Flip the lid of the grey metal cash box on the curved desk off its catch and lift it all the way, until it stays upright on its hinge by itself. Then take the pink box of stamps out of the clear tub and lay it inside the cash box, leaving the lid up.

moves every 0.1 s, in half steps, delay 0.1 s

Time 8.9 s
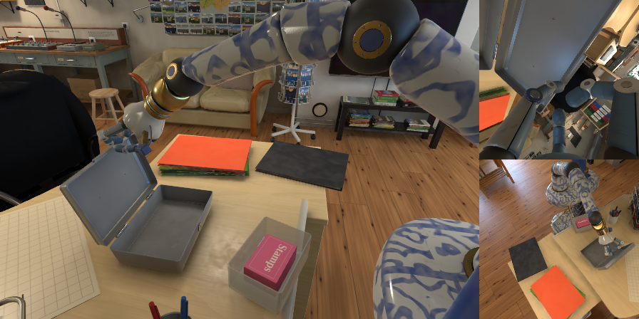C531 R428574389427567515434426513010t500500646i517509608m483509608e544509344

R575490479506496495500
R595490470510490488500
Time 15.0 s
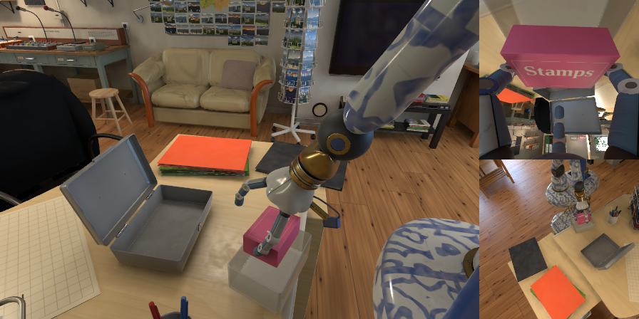C531 R510595352457587526418475448113t500431647i558536647m452528649e578473314

R483496509500498500500
R451490525500492500500
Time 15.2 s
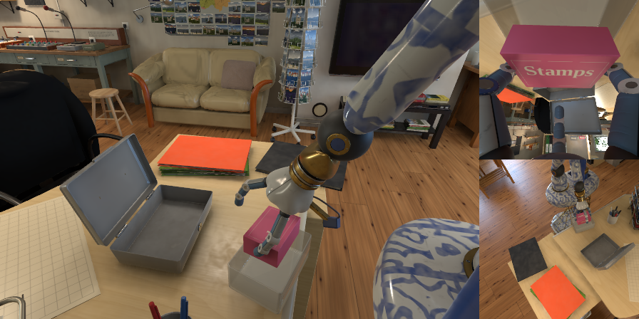C531 R510595352457587526418475448113t500431647i559536647m452528649e577473314

R426488538500486500500
R413486545500484500500
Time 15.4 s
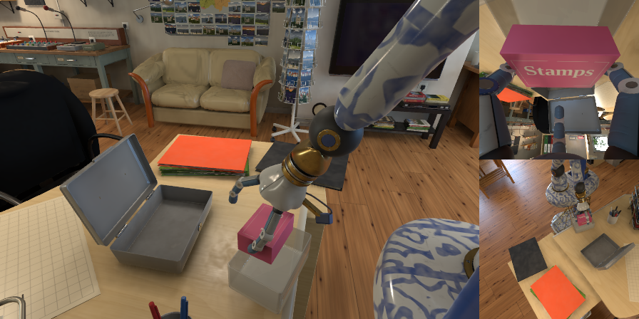C531 R505594354457587525419475446113t500431647i559535647m452528649e575474316

R406488547500484500500
R404492546499484502500
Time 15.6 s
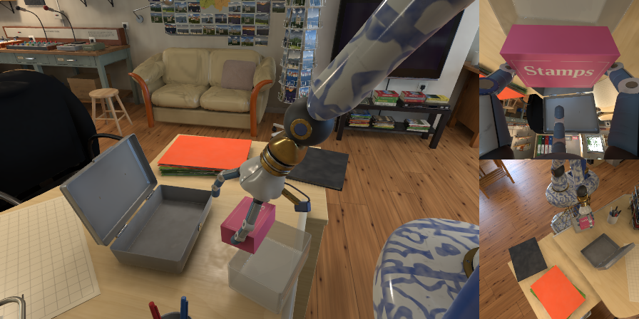C531 R495593359456587522423476441113t500431647i559535647m452528649e571477322

R404496546499484502500
R406500547499482502500t499508501i491487502
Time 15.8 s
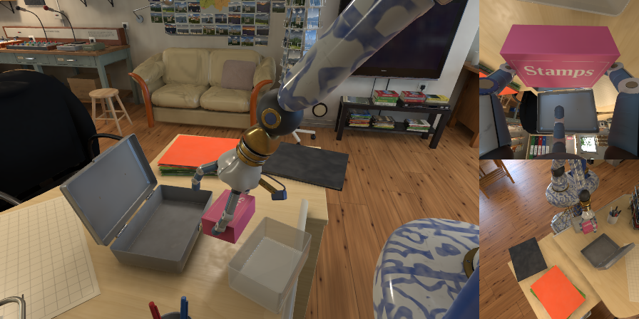C531 R484593364455587519426476437113t500431647i559535647m452528649e567480328

R404504546499482502500
R406508547501484502500
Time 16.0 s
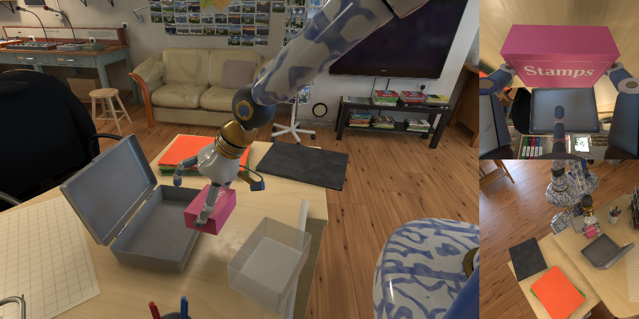C531 R474593369454587516430476432113t500431647i559535647m452528649e561486334

R411516544501486502500
R419526540499488502500e449572539
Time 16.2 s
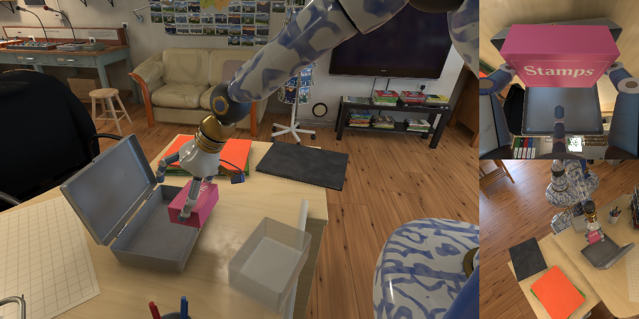C531 R463594373453587513435476428113t500431647i560535647m452528649e556492340

R439540528499490502500
R467556513
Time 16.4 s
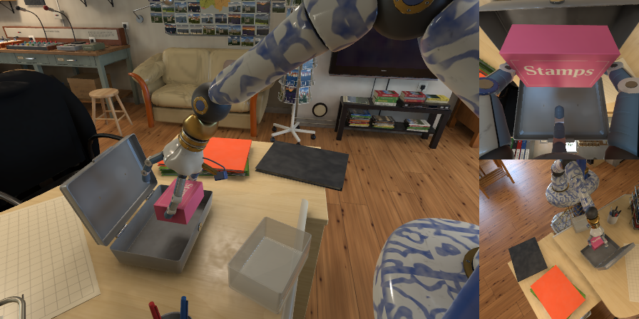C531 R454597378452587511438476425113t500431647i560535647m452528649e550500344

R491560503501500502500
R498554499
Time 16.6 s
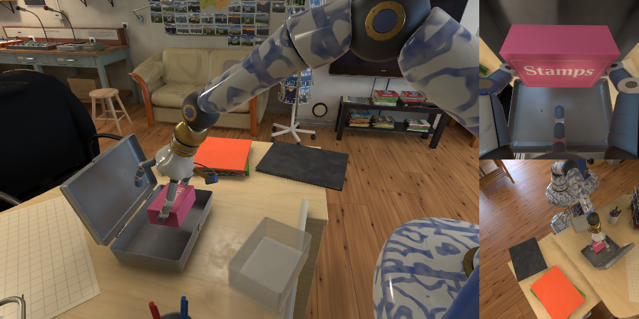C531 R450603379452587510440475424113t500431647i560535647m452528649e546506346

R500546500
R500538500
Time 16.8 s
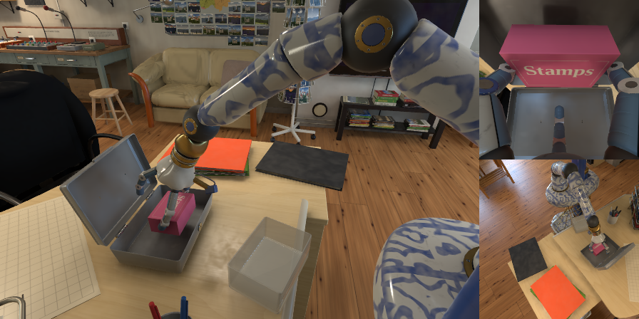C531 R450609379452587510440475424113t500431647i560535647m452528649e545510347

R500532500
R501524498
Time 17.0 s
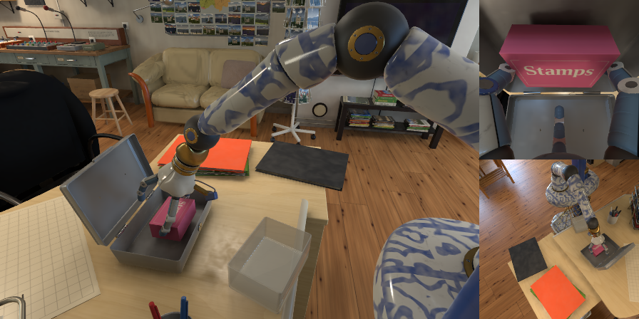C531 R450613380451587510440475424113t500431647i560535647m452528649e544512348

R502516499
Rt499508501i491487501
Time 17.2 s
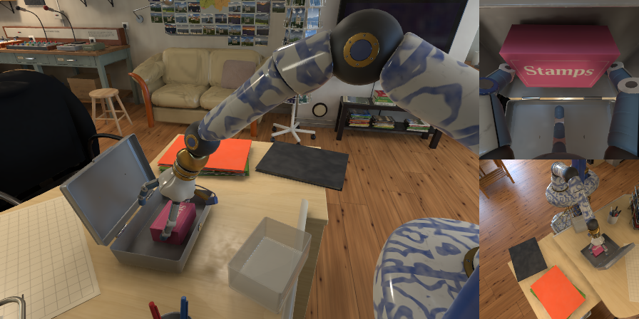C531 R450616379451587510440475424113t500431647i560535647m452528649e543514349

hold
R500500500
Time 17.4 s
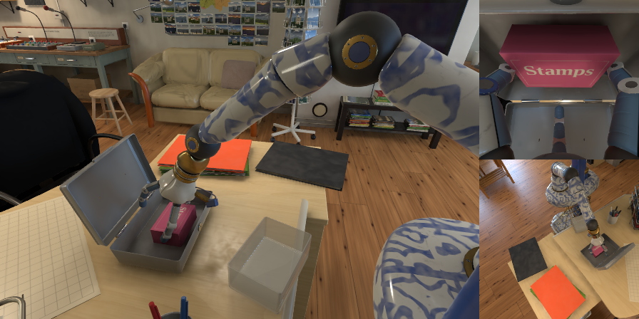C531 R450617379451587510440475424113t500431647i560535647m452528649e543514349

hold
Rt499504501i496494501
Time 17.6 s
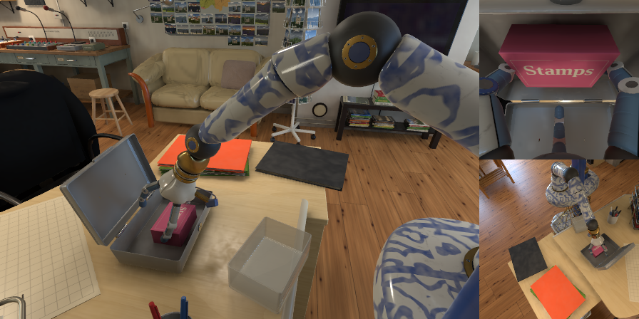C531 R450617379451587510440475424113t500431647i560534647m452528649e543514349

Rt500500501i500500501
Rt500499500i501500500m499501500
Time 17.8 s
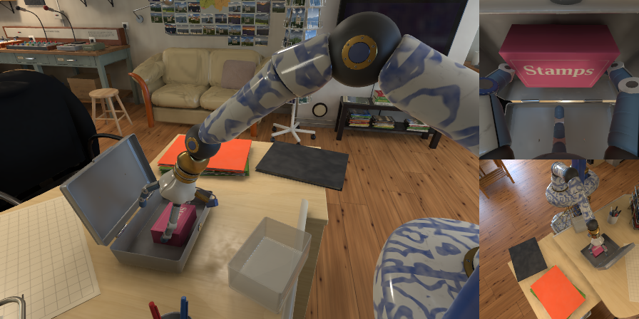C531 R450617379451587510440475424114t500430647i561535647m452528649e543514349

Rt500499500i501500500m498501500
Rt500498499i501500500m497502500
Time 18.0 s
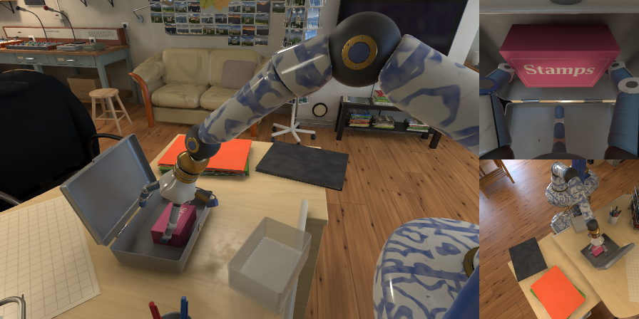C531 R450617379451587510440475424117t500429647i562536647m452529649e543514349

Rt500497500i502501500m497502500
Rt500492499i507504500m487507499
Rt500493500i508504500m485508499
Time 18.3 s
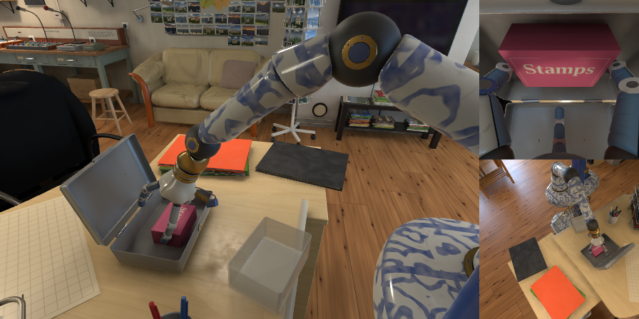C531 R450617379451587510440475424122t500426647i564537647m449530649e543514349

Rt500496500i504503500m487507498
Ri499500500m492504498
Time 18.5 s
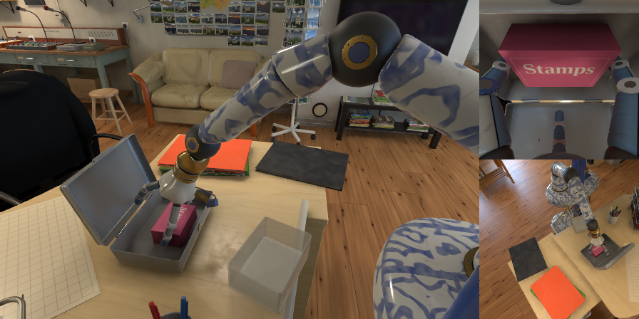C531 R450617379451587510440475424139t500421646i570540646m438536648e543514349

Rt500501500i497499500
Ri498499500
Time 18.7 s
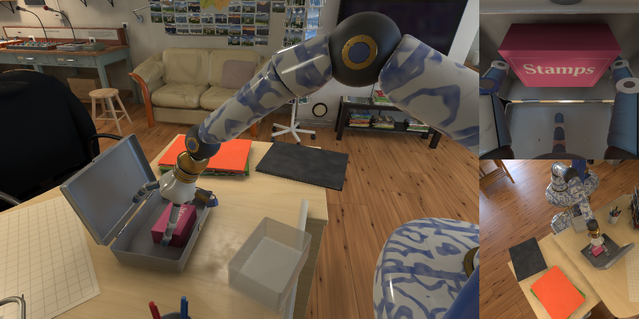C531 R450617379451587510440475424141t500421646i569540647m434538647e543514349

R504484499
R511456499
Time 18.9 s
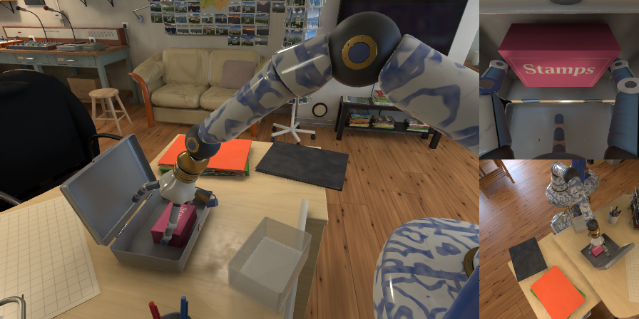C531 R450617379451587510440475424140t500421646i568539647m433539647e543514349

R520432496
R534418492
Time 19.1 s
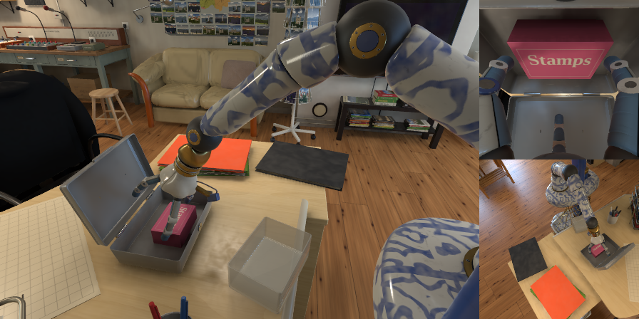C531 R452611379451587511440475424140t500421646i568539647m433539647e544511348

R545414489
R558420486
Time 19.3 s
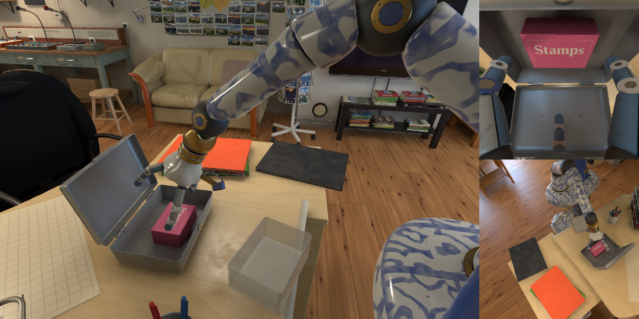C531 R456602378451587511440475424140t500421646i568539647m433539647e549504347

R565426484
R566426482e563434471
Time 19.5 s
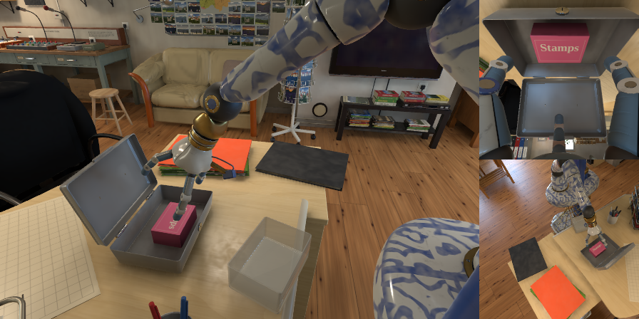C531 R462593377451586511440475424140t500421646i568539647m433539647e555495345

R552442489
R525472495
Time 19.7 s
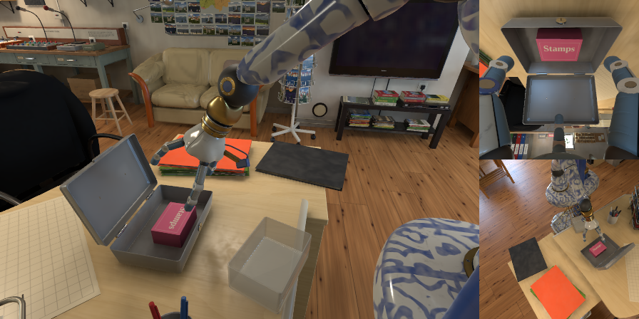C531 R469585375451586511440475424140t500421646i568539647m433539647e562488342

hold
hold
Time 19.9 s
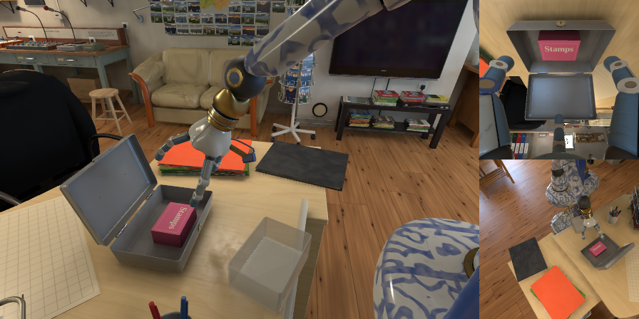C531 R471583375451587511440475424140t500421646i568539647m433539647e566485341

hold
hold
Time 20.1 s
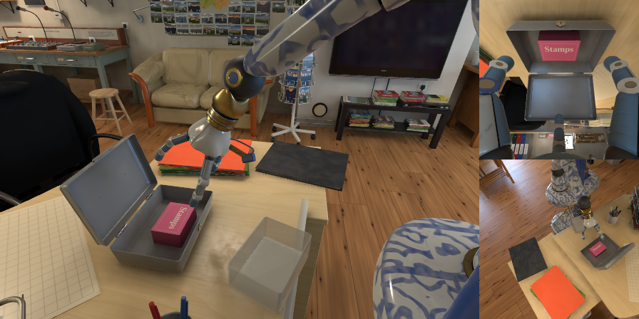C531 R471583375451587510440475424140t500421646i568539647m433539647e566485341

R500500500
hold
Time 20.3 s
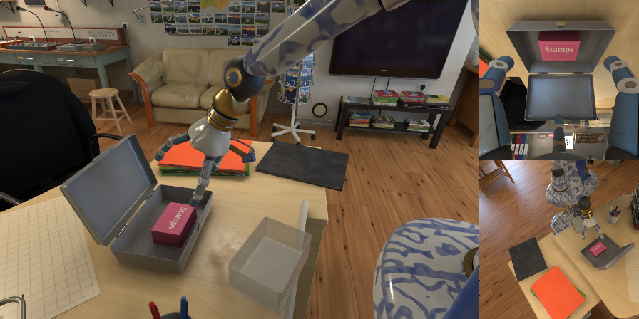C531 R471583375451587510440475424140t500421646i568539647m433539647e565485341

hold
hold
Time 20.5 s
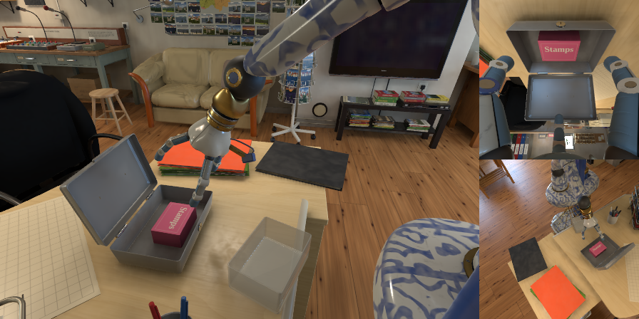C531 R471583375451587510440475424140t500421646i568539647m433539647e565485341

hold
hold
